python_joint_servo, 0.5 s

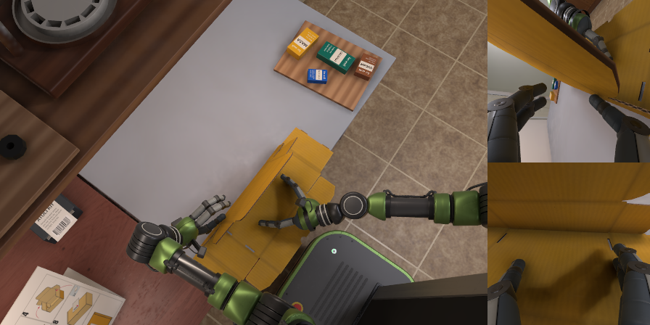R joints -29 -26 97 77 -19 21, 422 -45 768, 88 9 -46, 13 -99 6, 126, tips 0 -76 144, 12 74 147, -12 75 147. L joints 5 22 66 30 -108 -103, 515 84 866, -31 -91 -27, -10 31 -94, 63, tips 0 40 145, 12 -41 147, -12 -41 147. Torso joints 637. Base. Camera 330 244 1994, 18 -26 -95, -81 -59 0
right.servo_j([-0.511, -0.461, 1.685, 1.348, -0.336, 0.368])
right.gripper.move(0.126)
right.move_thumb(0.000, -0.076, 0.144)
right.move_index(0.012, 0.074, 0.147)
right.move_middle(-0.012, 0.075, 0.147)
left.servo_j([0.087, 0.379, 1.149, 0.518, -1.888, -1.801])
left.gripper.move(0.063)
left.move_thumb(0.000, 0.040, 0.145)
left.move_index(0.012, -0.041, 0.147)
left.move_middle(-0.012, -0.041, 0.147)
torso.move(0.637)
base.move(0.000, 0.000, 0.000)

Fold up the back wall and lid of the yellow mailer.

right.servo_j([-0.508, -0.453, 1.663, 1.330, -0.341, 0.381])
right.gripper.move(0.118)
right.move_thumb(0.000, -0.072, 0.146)
right.move_middle(-0.012, 0.069, 0.149)
left.servo_j([-0.147, 0.154, 1.604, 0.052, -1.896, -1.391])
left.gripper.move(0.048)
left.move_thumb(0.000, 0.034, 0.145)
left.move_index(0.012, -0.033, 0.147)
left.move_middle(-0.012, -0.033, 0.147)
torso.move(0.636)
